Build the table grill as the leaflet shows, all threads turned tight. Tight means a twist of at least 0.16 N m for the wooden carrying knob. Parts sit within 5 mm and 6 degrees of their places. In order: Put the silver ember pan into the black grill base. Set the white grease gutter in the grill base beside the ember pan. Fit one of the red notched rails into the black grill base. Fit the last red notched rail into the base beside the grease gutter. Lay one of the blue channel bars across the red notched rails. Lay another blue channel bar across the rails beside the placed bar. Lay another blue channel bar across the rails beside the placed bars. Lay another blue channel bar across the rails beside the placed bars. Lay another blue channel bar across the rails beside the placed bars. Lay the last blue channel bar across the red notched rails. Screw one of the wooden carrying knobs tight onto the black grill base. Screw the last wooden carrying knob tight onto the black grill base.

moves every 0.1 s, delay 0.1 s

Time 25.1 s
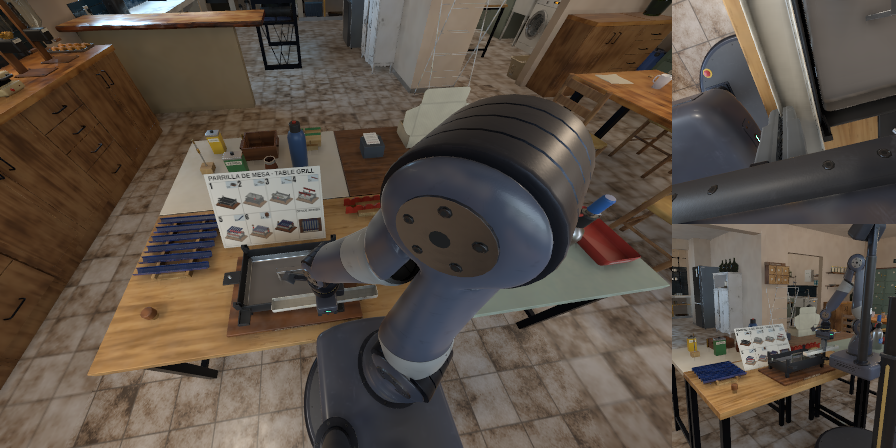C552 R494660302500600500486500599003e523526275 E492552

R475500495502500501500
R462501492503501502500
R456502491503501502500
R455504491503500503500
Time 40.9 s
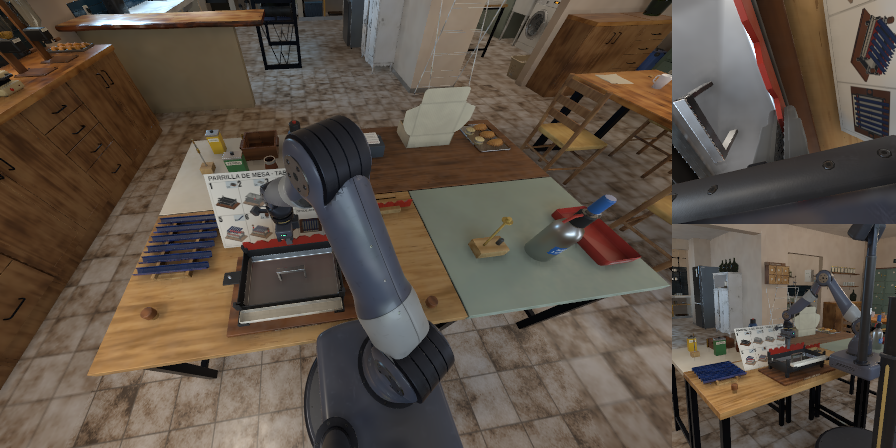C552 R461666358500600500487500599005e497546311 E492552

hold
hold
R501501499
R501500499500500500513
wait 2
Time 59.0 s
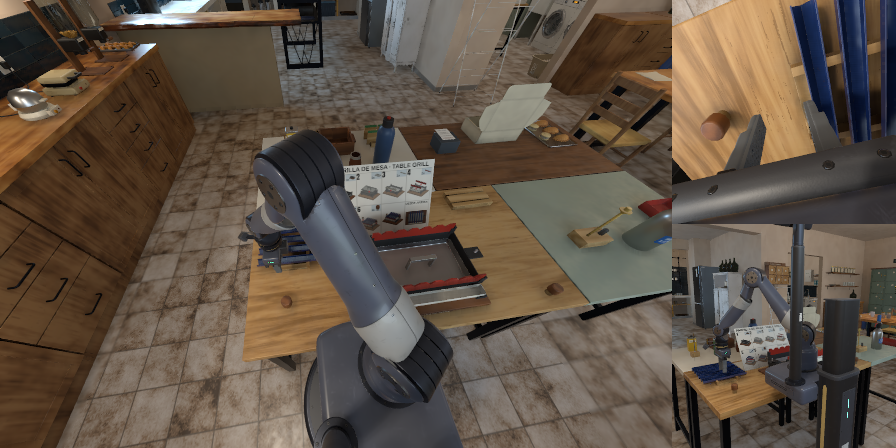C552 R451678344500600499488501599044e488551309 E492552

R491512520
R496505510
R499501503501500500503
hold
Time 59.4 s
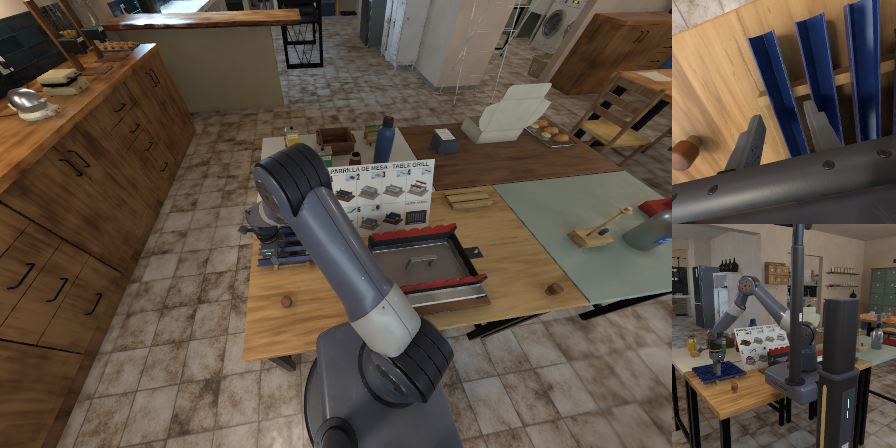C552 R447684354500600499488501599044e484559315 E492552

hold
hold
hold
R508500500
R516502501500501500494
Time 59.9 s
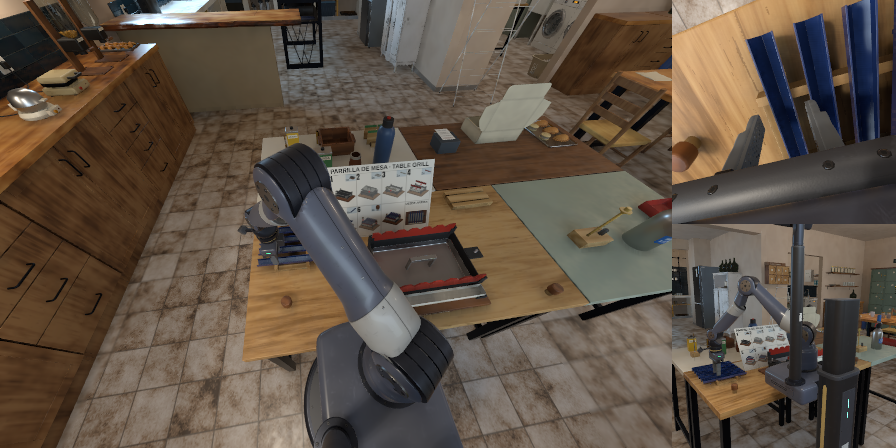C552 R446684354500600500488500599047e484559315 E492552

R524505502
R527507502500500500495
R523512502
R516516501
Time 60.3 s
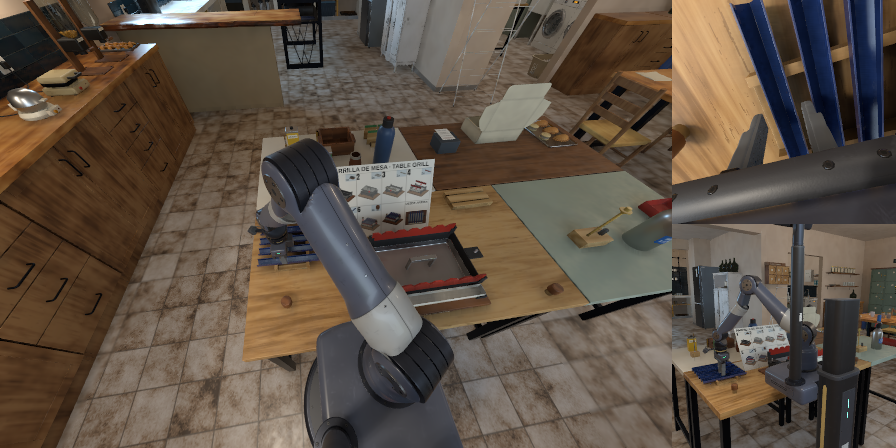C552 R455686354500600500489500599039e487558317 E492552

R508516500
R503513500
R501508499
hold
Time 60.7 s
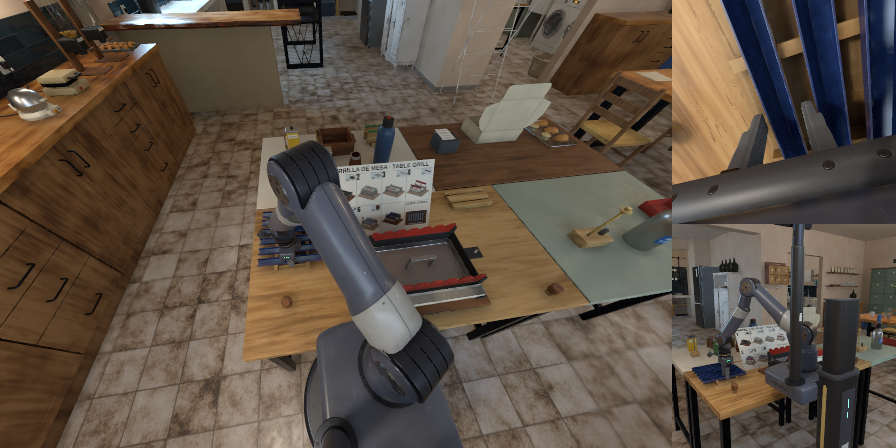C552 R459693355500600500489500599039e487562321 E492552

hold
R501499500500500500461
hold
hold
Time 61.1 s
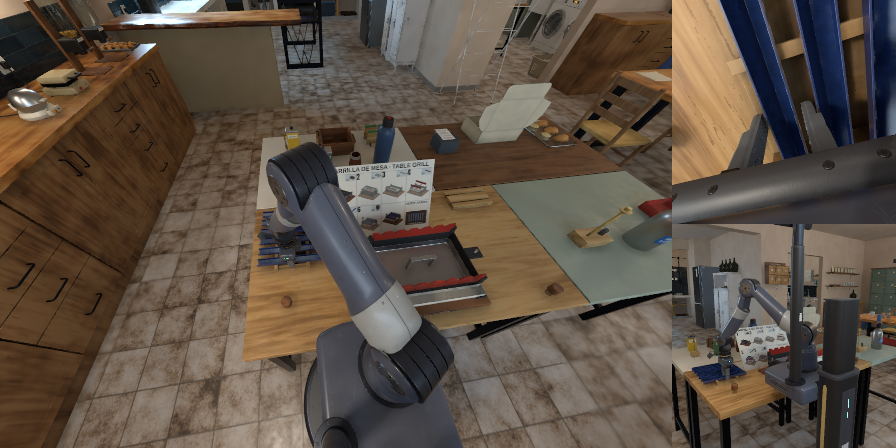C552 R459694355500600500489500599039e487562321 E492552

hold
hold
hold
R500489500
R502477500
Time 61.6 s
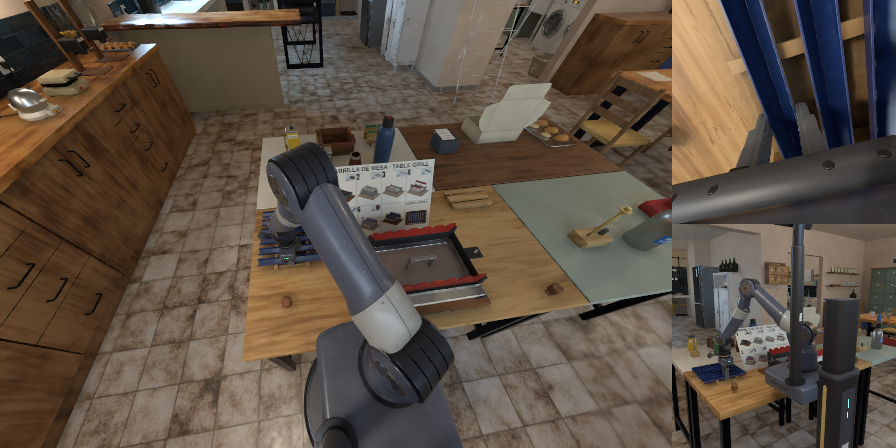C552 R459694355501600500489500599028e487562321 E492552

R508464499500502500500
R517457499500505500500
R530459500500509500500
R542465501500513500500
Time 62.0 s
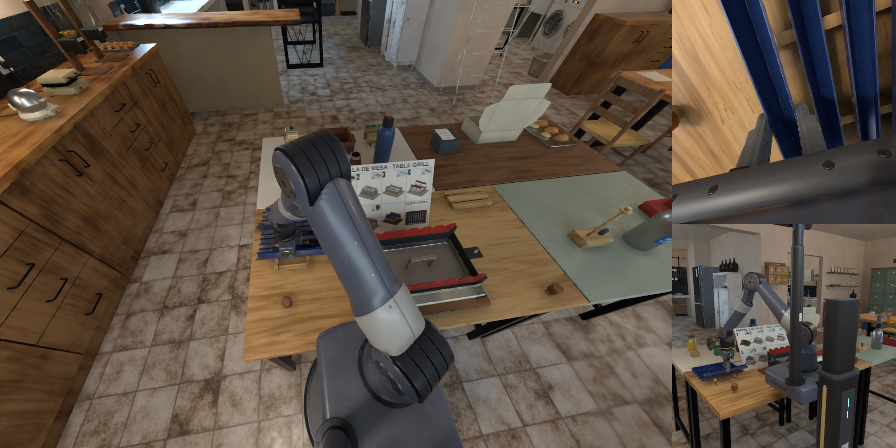C552 R462681355500600500492500600028e493552315 E492552

R547470500500514500500
R548471500500514500500
R548471501500515499500
R548471501500515499500
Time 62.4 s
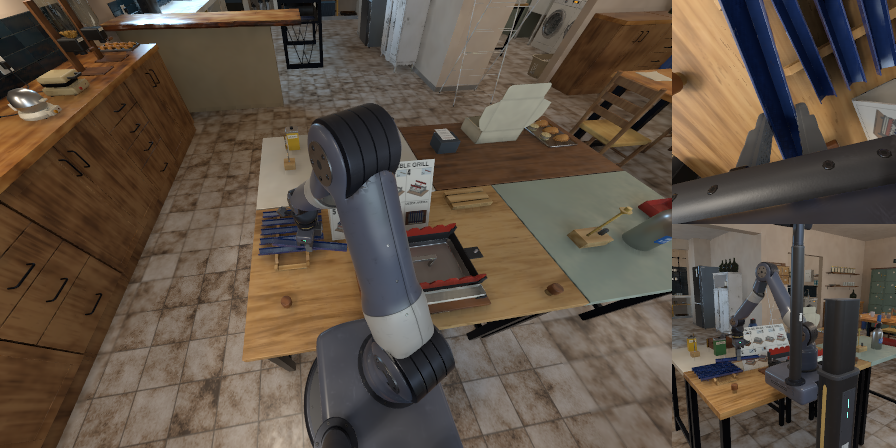C552 R481667355500600500513500599028e508541309 E492552

R549472501500515500500
R551473500500515500500
R551477501500515500500
R552482501500516499500
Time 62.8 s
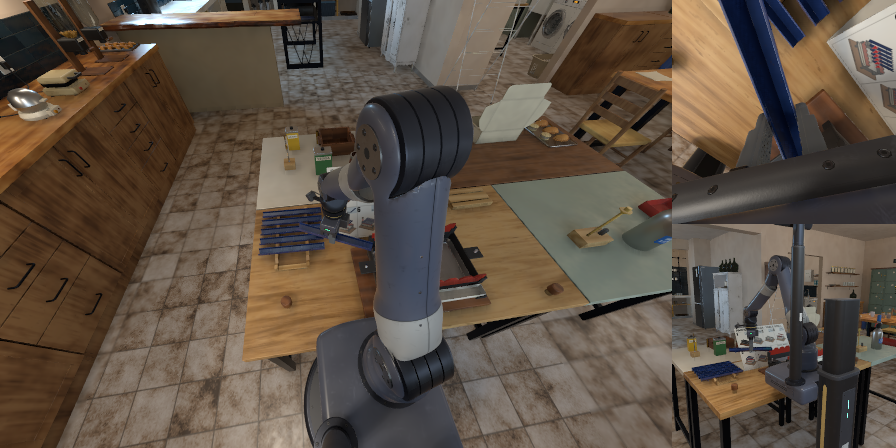C552 R502655355500600500535500594028e521533301 E492552

R555486501500517499500
R555490502500516500500
R555495502500516500500
R556498501500517499500
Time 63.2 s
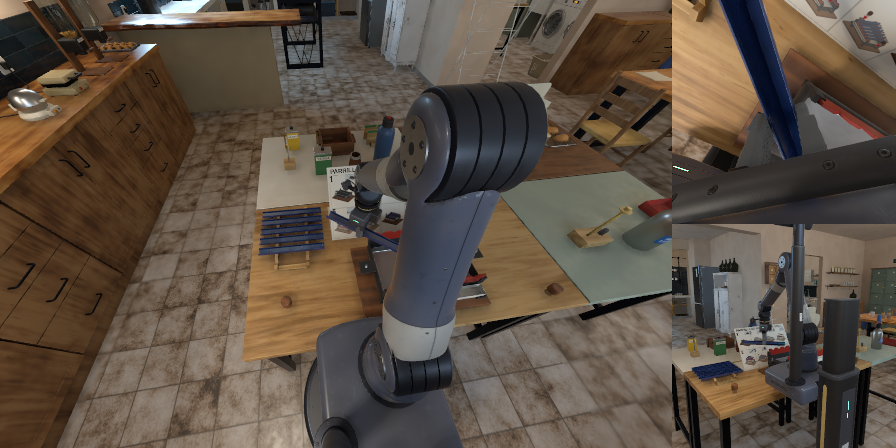C552 R525648356500600500556500583028e531530295 E492552

R557500501500518499500
R556500502500517499500
R556500502500517500500
R557499502500517500500
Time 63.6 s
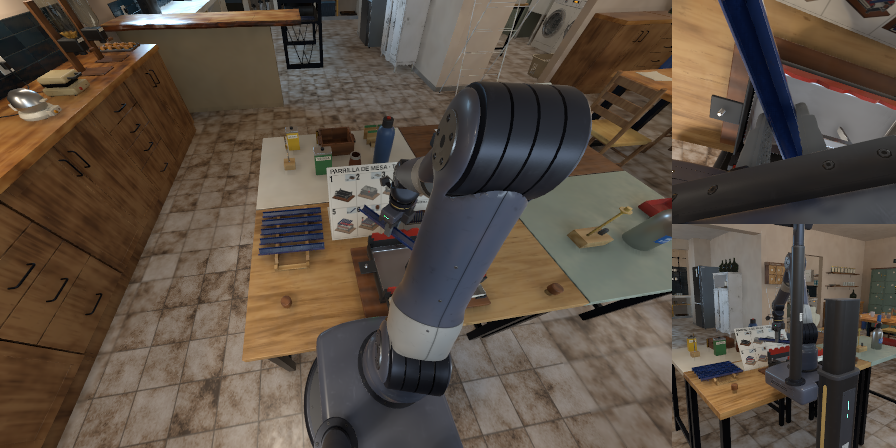C552 R549648356500600500576500565028e539530296 E492552

R557499502500517499500
R556500502500517499500
R557500502500517499500
R555501502500516500500
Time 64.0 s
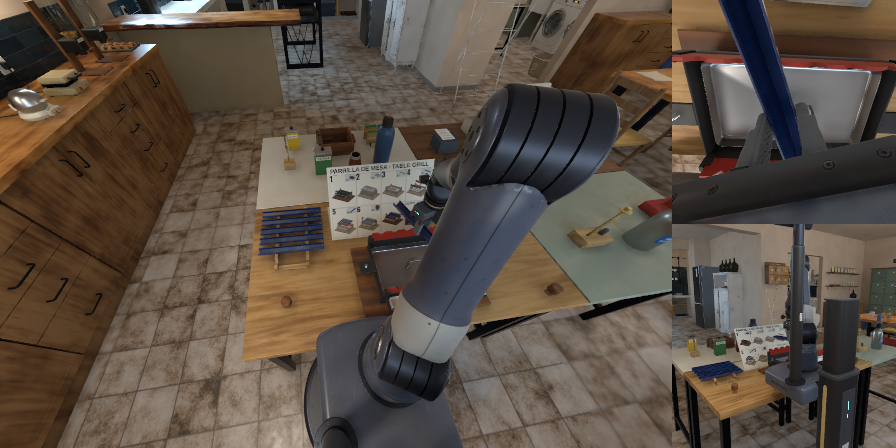C552 R573648356500600500590500544028e548532298 E492552

R554504502500516500500
R550507502500515499500
R538508501500512499500
R525507501500507499500
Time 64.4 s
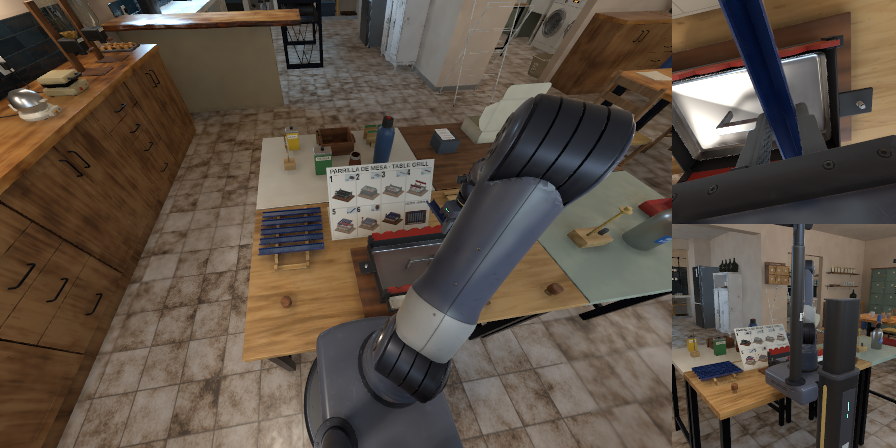C552 R596650357500600500598500521028e559537302 E492552

R512504500500504500500
R503501500
hold
hold
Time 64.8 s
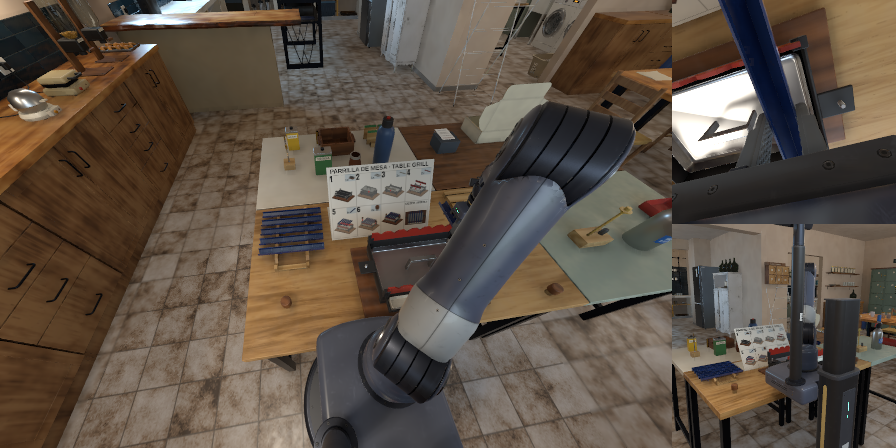C552 R603652357499600500599501514028e563539304 E492552

hold
hold
hold
R499499499
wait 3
R501501492
R503503484
R504506479501499499500
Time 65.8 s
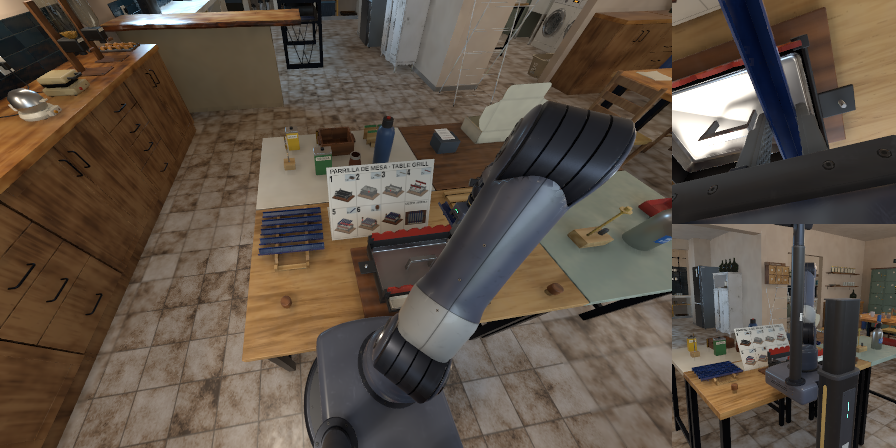C552 R603653355500600500599500514028e563539304 E492552

R504509478
R503512484
R502514492
R501515497
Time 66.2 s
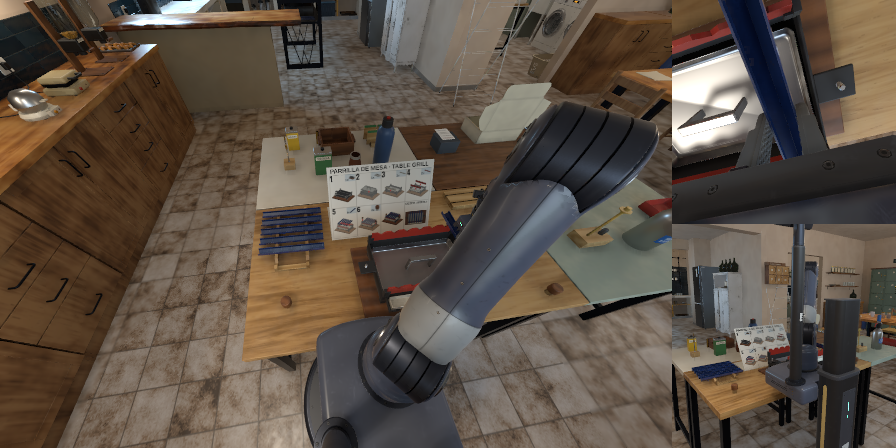C552 R604657348500600501599500515028e564538301 E492552

R500513498
R500507499
R500502500500500500500
hold
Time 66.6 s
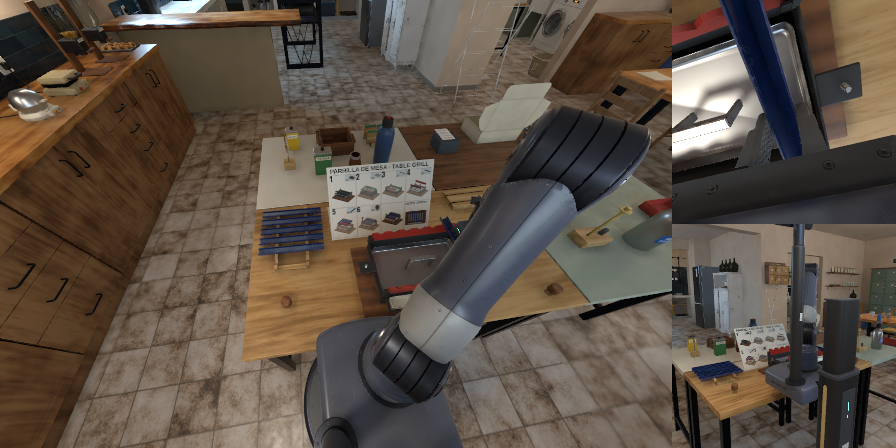C552 R605662347500600500599500515028e567540303 E492552

hold
R500502500500500500510
R500502500500500500508
hold
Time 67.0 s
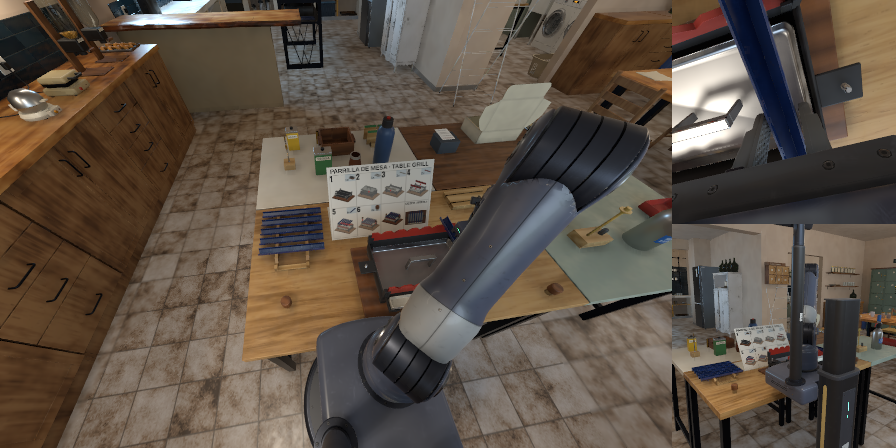C552 R605662347500600500599500515036e567540303 E492552

hold
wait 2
R499489499
R498478500
R489468501500497500500
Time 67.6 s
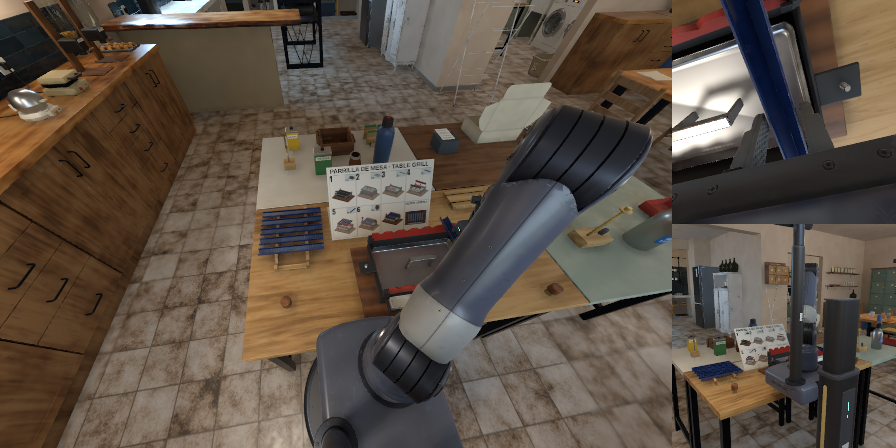C552 R604659347500600500599500515036e566540303 E492552

R478465503500492500503
R462476505500487500500
R451491507500483500500
R446498508500482500500
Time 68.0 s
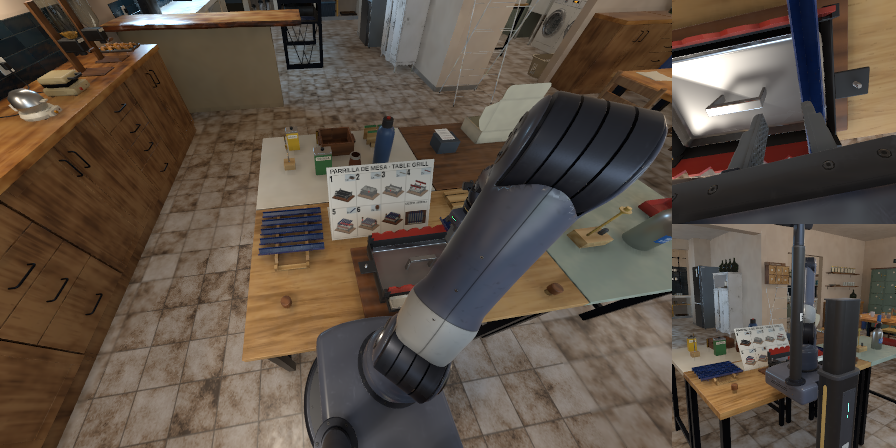C552 R592648349500600500596500529039e557534297 E492552

R446500508500482500503
R445500509500481501500
R445500509500482501500
R445500508500482500500
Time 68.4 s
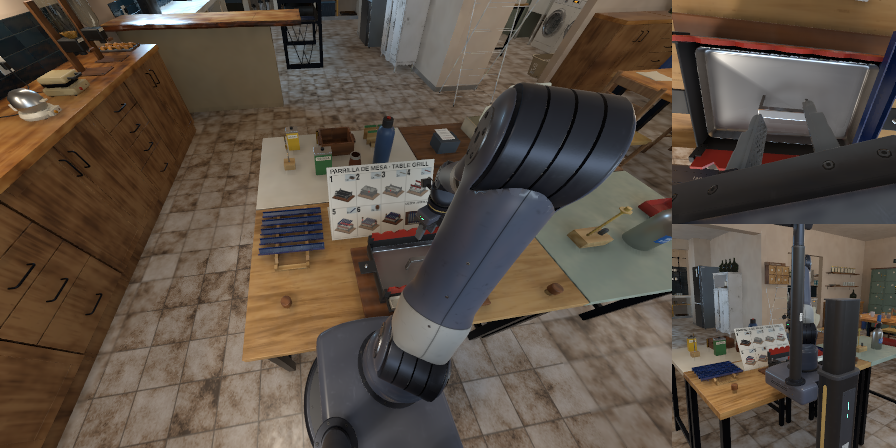C552 R569648353500600500584500554042e547531295 E492552

R446500508500481500503
R446501508500481501500
R446504509500482501500
R446508509500482501500
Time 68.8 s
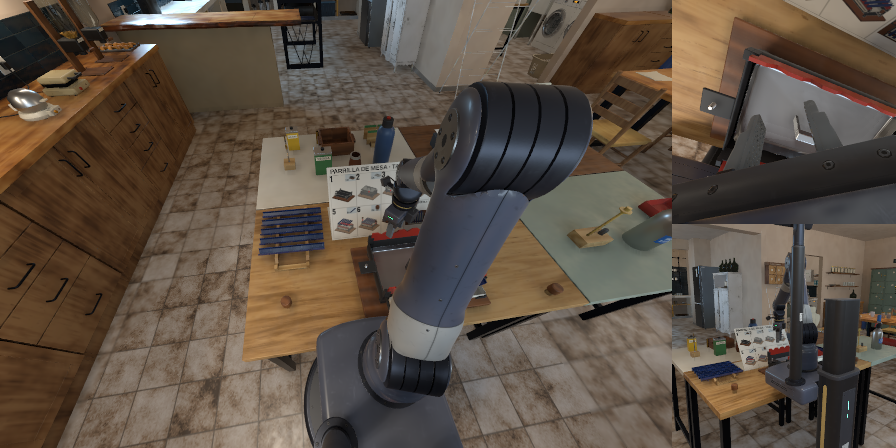C552 R545648357501600500566500575045e538530296 E492552

R448512509500482501500
R449517508500482501500
R449521508501483501500
R451525508501484501500
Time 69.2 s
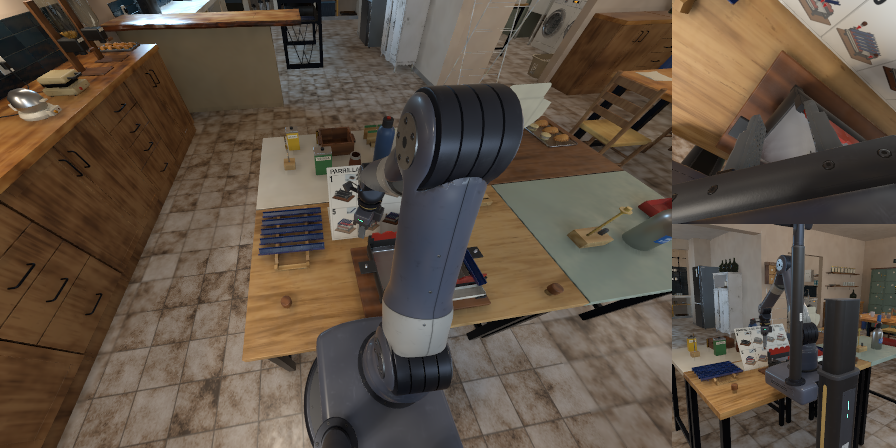C552 R523654361501600500543500590045e530533302 E492552

R454528508500484500500
R454530507500484500500
R454530507500485501500
R455528507500485501500
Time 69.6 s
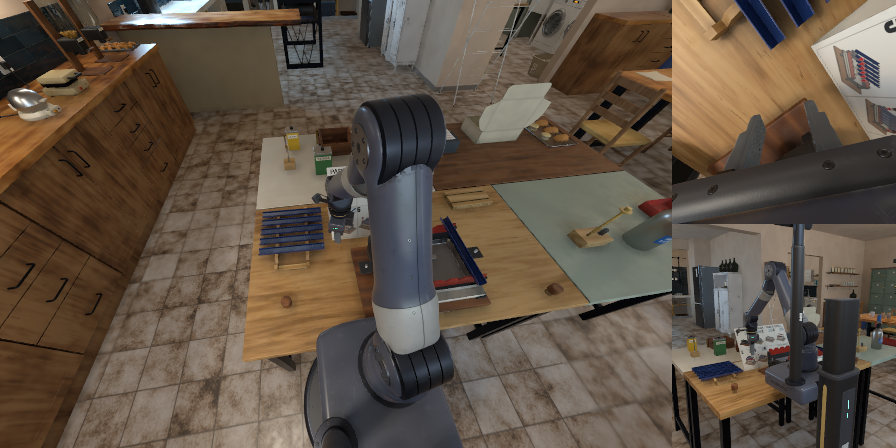C552 R504665363501600500523500597045e519540313 E492552

R455528508500484501500
R457527507501485501500
R460526506501486500500
R468520504500489500500
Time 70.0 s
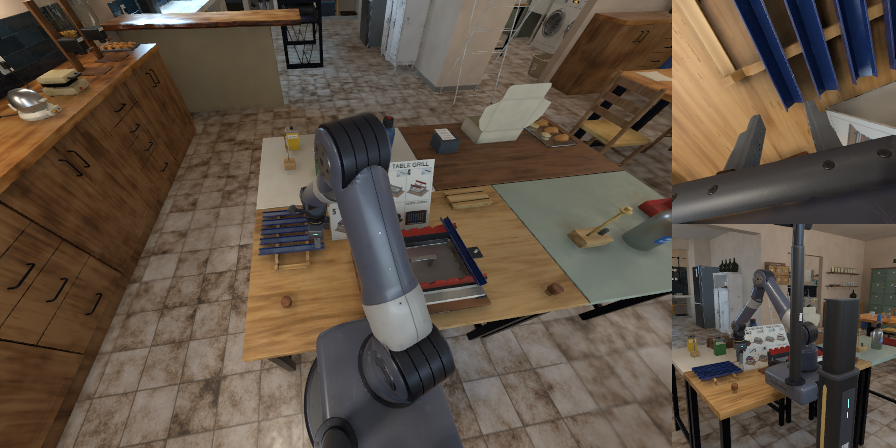C552 R483679367501600500498500600045e506550321 E492552

R479513503500493501500
R490506502
hold
R501499499500500500500
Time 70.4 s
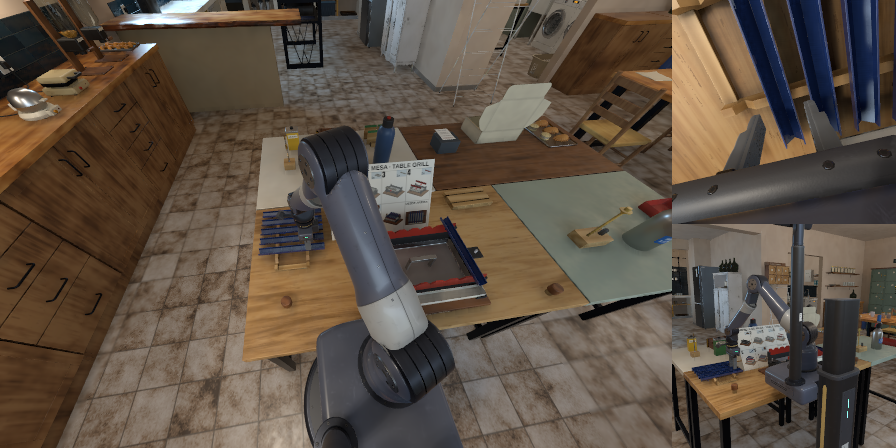C552 R475684369501600500489500599045e499557325 E492552

hold
R500499499
R493500499
R483501497500500500497
R472503495
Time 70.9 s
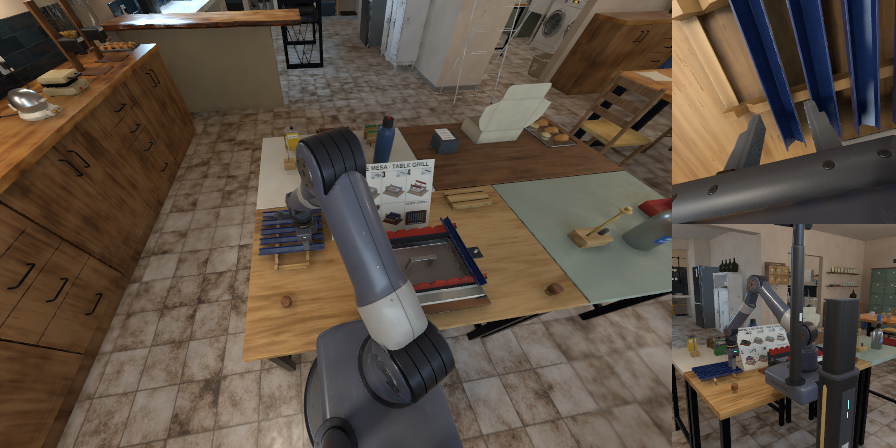C552 R472685369501600500489500599044e498557324 E492552

R466505494
R470510495
R479516496500500501496
R490517498
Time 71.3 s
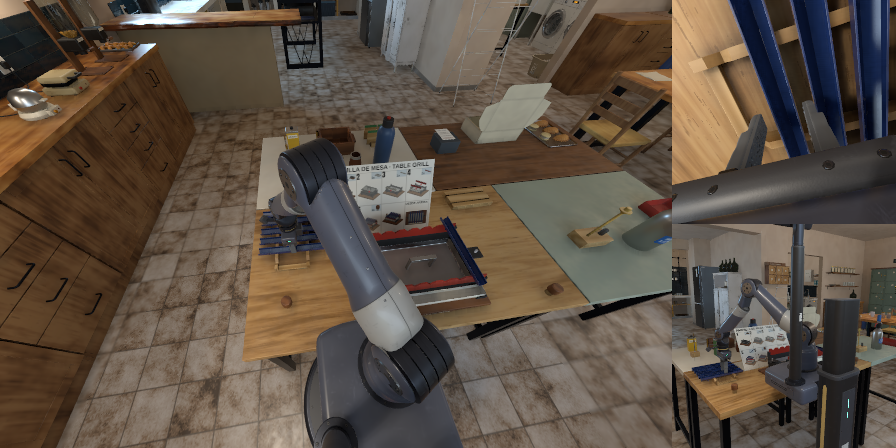C552 R460688367501600500489500599038e491562324 E492552

R497515499
R501509499
hold
hold
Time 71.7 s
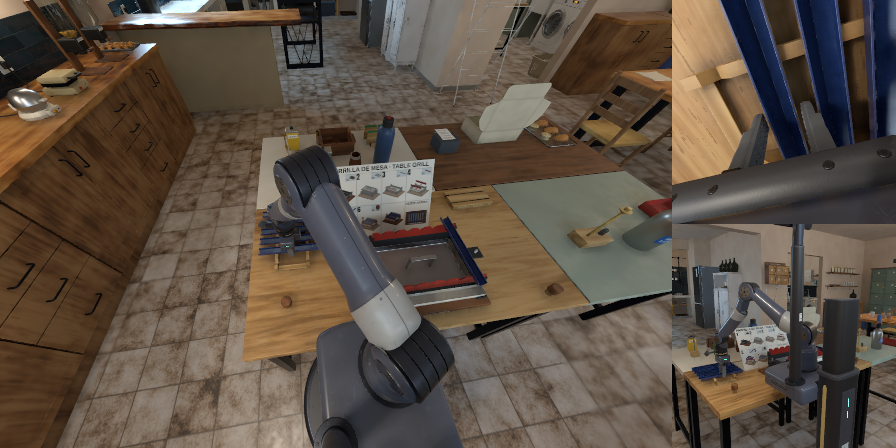C552 R458694366500600500489500599038e488567325 E492552

R501499500500500500462
hold
hold
hold
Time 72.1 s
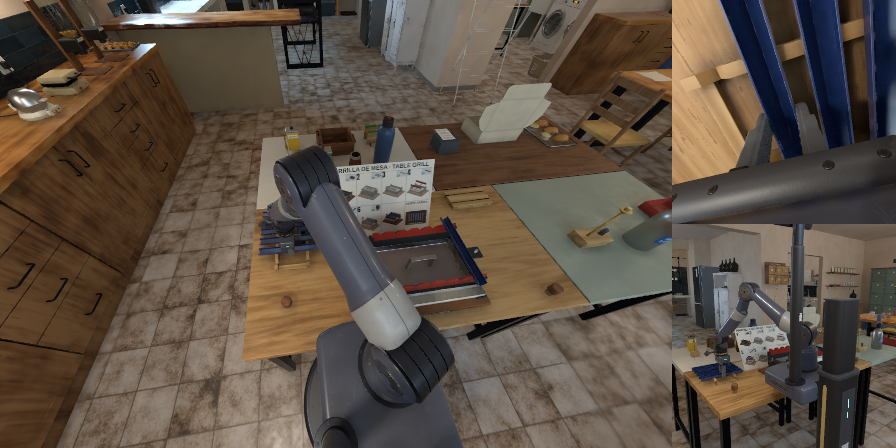C552 R458694366501600500489500599028e488567326 E492552

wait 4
R503499499
hold
hold
hold
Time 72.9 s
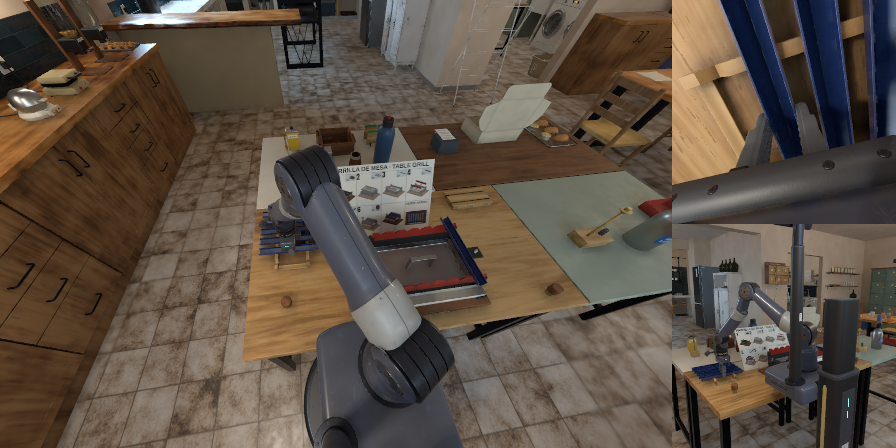C552 R458694366501600500489500599028e488567326 E492552

R501489499
R502477499
R509463499500502500500
R519457498500506500500
R533461496500510500500
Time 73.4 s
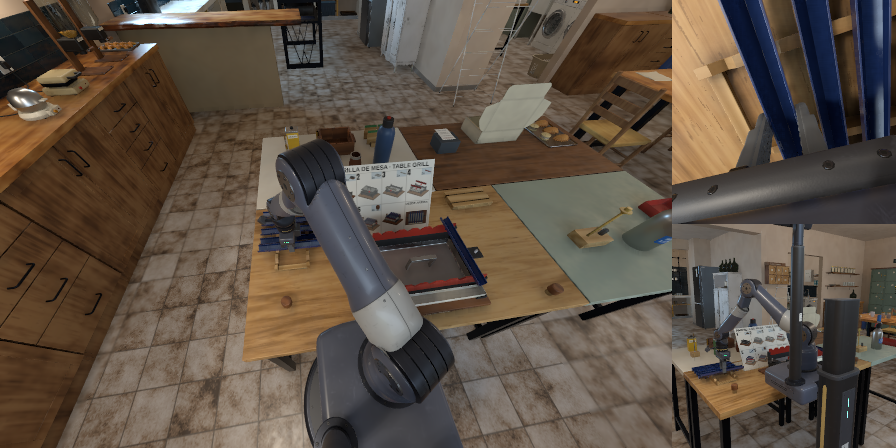C552 R460685366501600500490500600028e491560322 E492552

R545468495500514500500
R550473495500516500500
R550474495500517500500
R550474495500517500500
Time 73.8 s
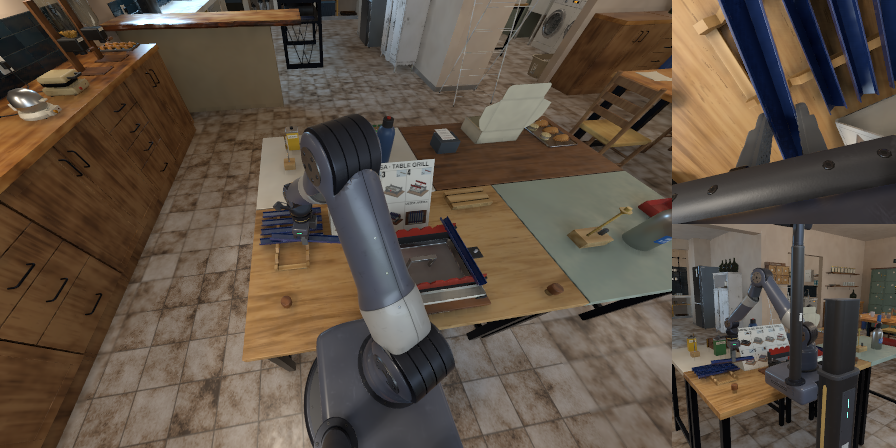C552 R476671364500600500509500600028e504547316 E492552

R552474495500516500500
R551474495500516499500
R551474495500516499500
R552476495500517500500
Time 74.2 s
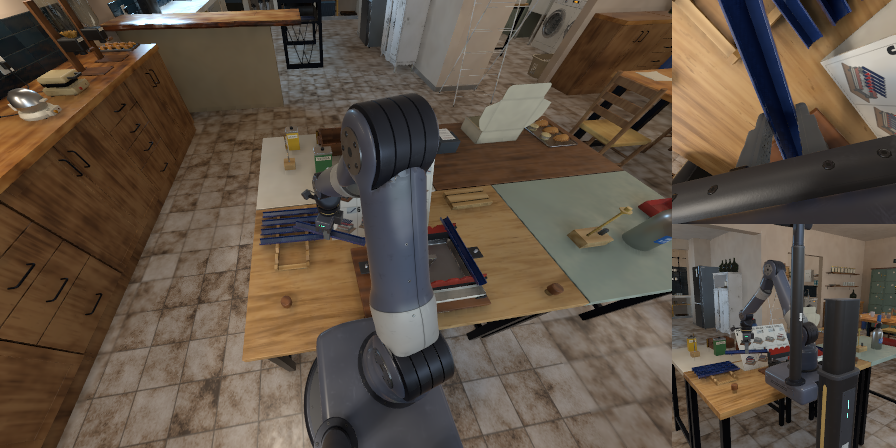C552 R498660362500600500534500594028e517538309 E492552

R552479496500517500500
R553483495500517499500
R555485495500518499500
R555490495500518500500
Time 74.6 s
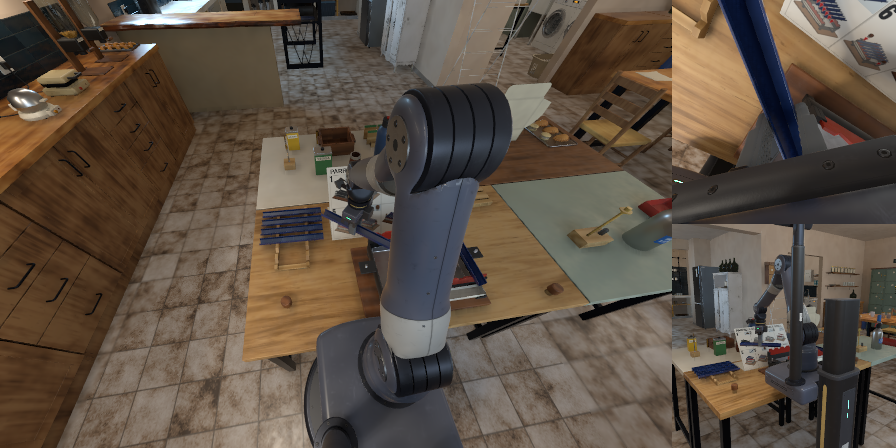C552 R520651360500600500556500583028e529532300 E492552

R557493496500518500500
R556497496500518499500
R557499495500519499500
R556500495500518500500
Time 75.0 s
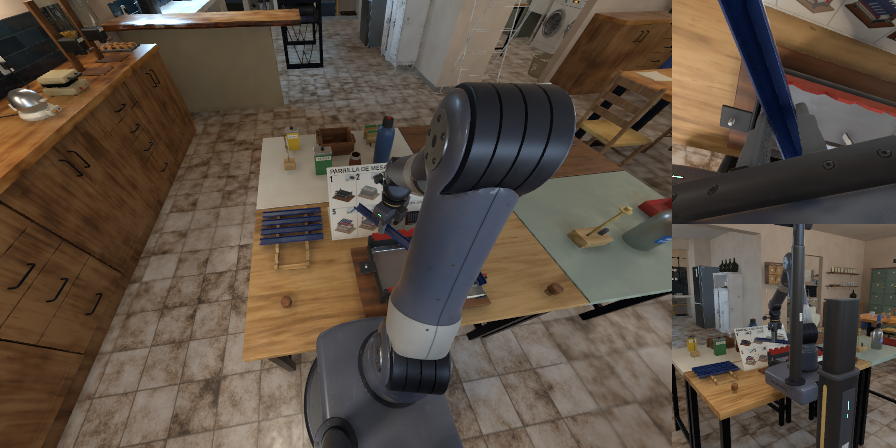C552 R544648358500600500577500564028e537531297 E492552

R558500496500518500500
R556500496500518499500
R556500496500519499500
R555503496500518499500
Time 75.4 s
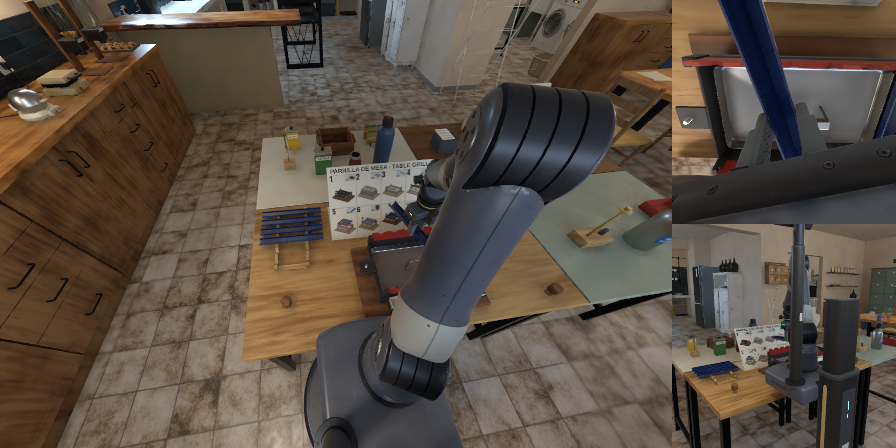C552 R568648355500600500591500541028e546532297 E492552

R550507496500516499500
R539509497500512500500
R525508498500508500500
R513504499500504499500
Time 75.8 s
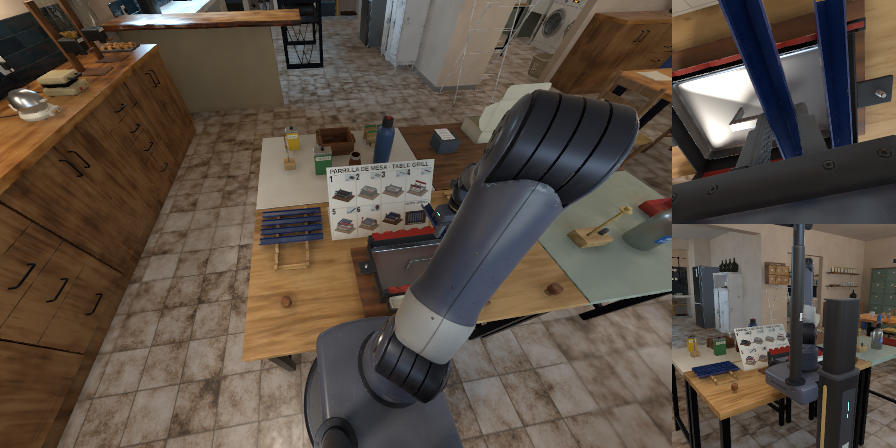C552 R589651353499600500598500518028e555535300 E492552

hold
hold
hold
hold
R499500500
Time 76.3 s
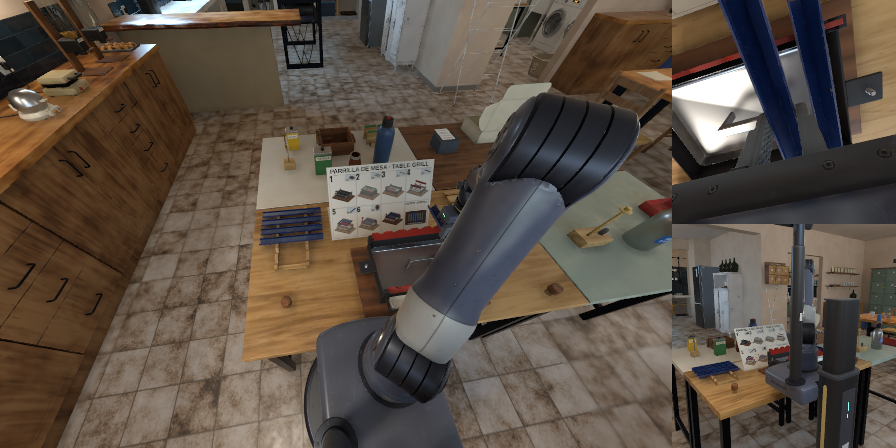C552 R592652353500600500599500515028e557536301 E492552

R498500500
hold
hold
hold
R501501493
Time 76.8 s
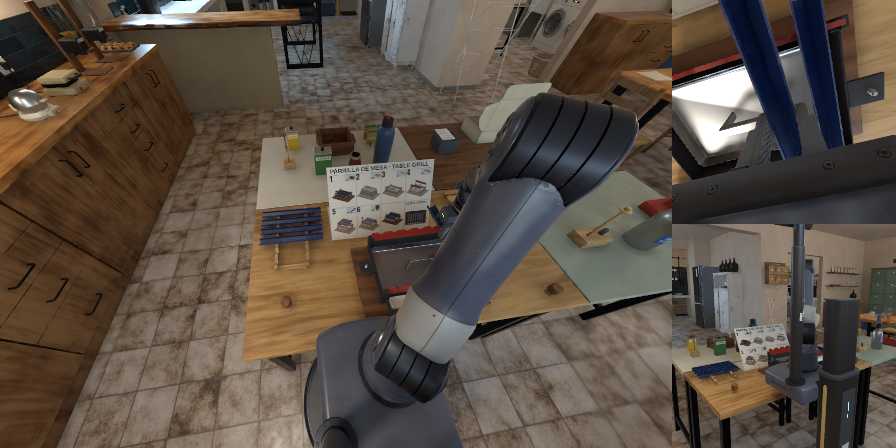C552 R592652353500600500599500515028e557536301 E492552

R502503485
R503506481
R503509481
R502512486
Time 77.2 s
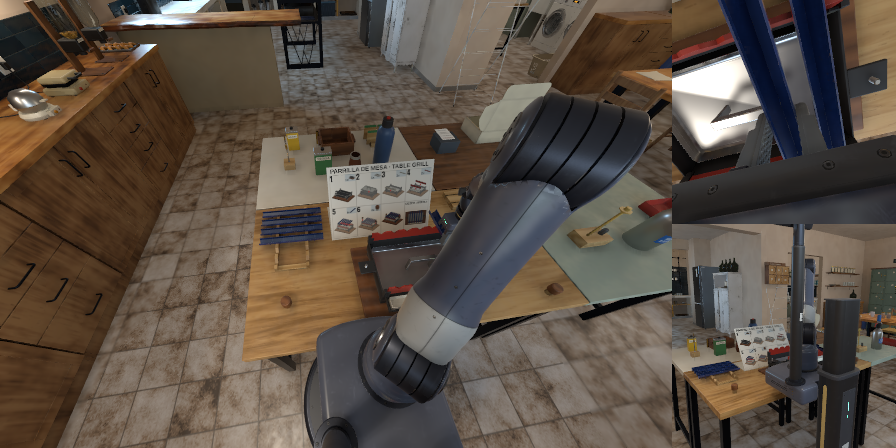C552 R592655347500600500599500515028e558535299 E492552

R501513493500501500500
R500514497
R500513499
R500507499
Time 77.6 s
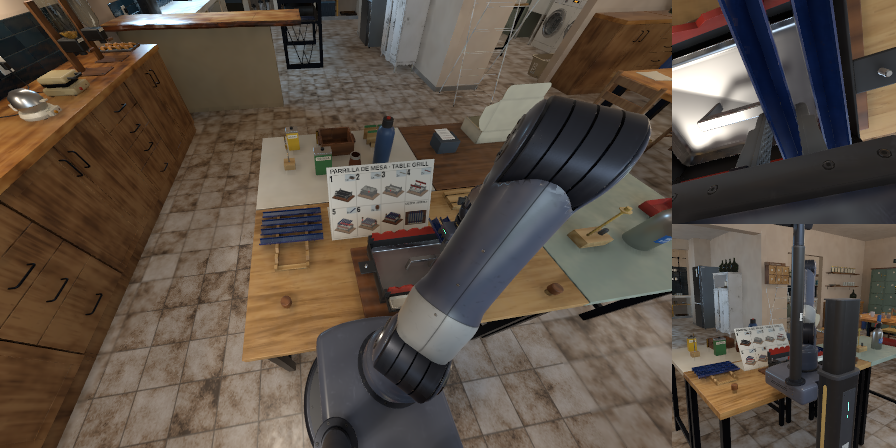C552 R593661345500600500599500514028e560536300 E492552

hold
R500501500
hold
R500502500500500500510
R500502500500500500508
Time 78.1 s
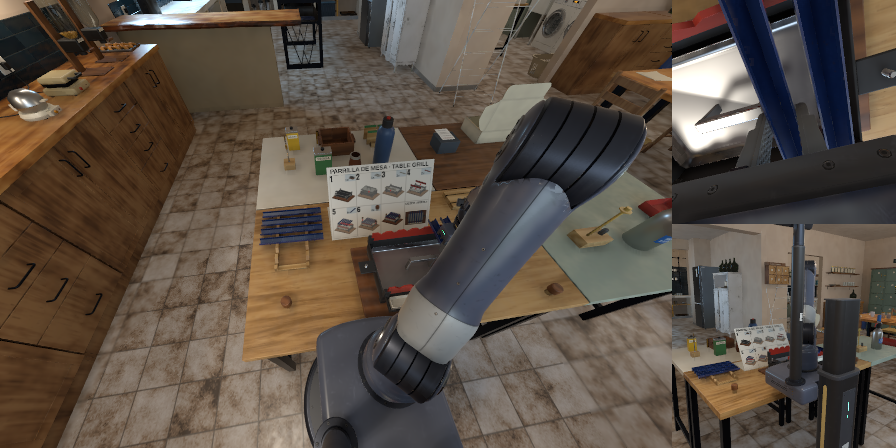C552 R593662345500600500599500514028e561537302 E492552

hold
hold
hold
hold
R500489499
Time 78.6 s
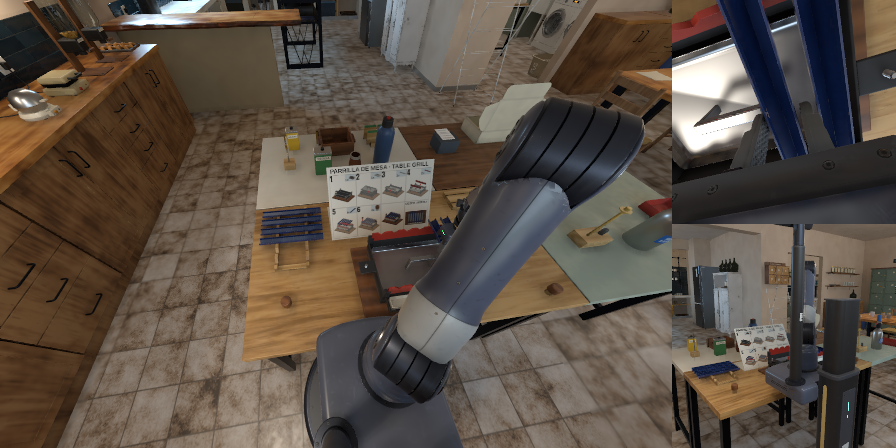C552 R593662345500600500599500514036e561537302 E492552

R498479500500499500500
R491469502500496500500
R481465505500493500503
R467476509500488500500
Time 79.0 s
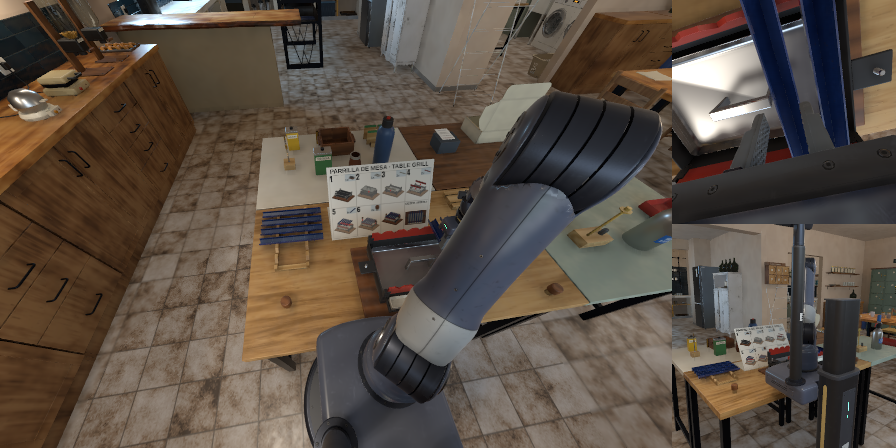C552 R590652345500600500598500518036e557534297 E492552

R455490512500484500503
R450498514500482500500
R450500514500482501500
R450500514500482501500
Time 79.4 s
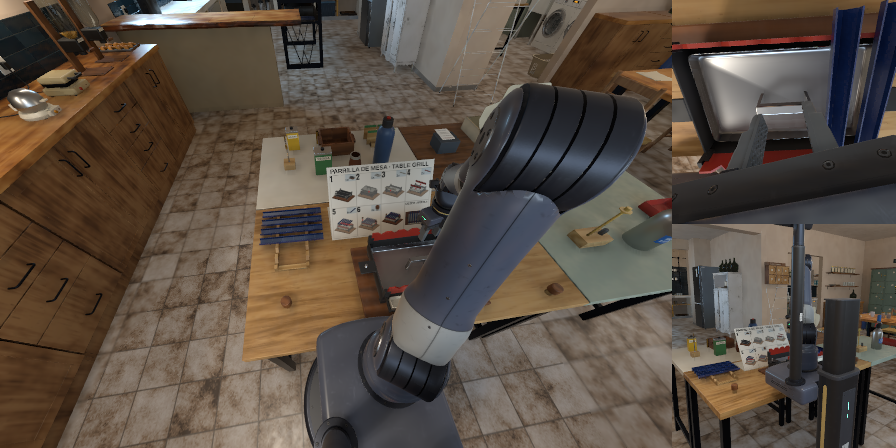C552 R572648351501600500591499540040e547531294 E492552

R449500514500481500504
R450500513500481500500
R450501514500481501500
R451504514500482501500
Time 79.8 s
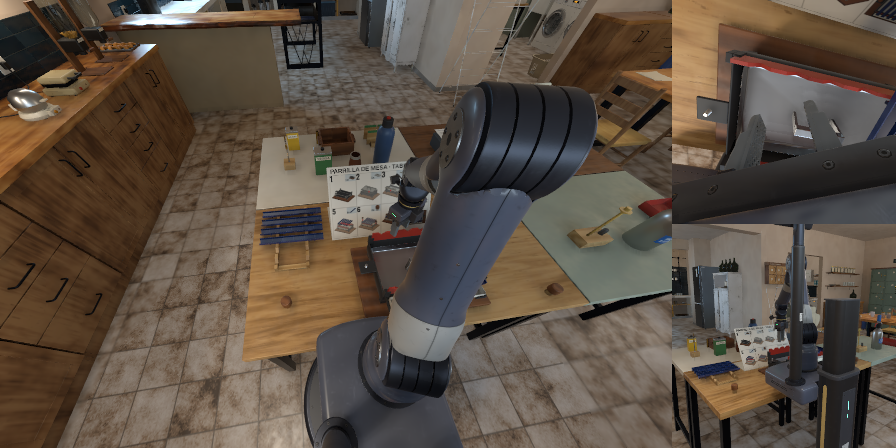C552 R550648357501600500576499565044e540531296 E492552

R452507514500482501500
R452511514500482501500
R451516514500482501500
R453520513501483500500
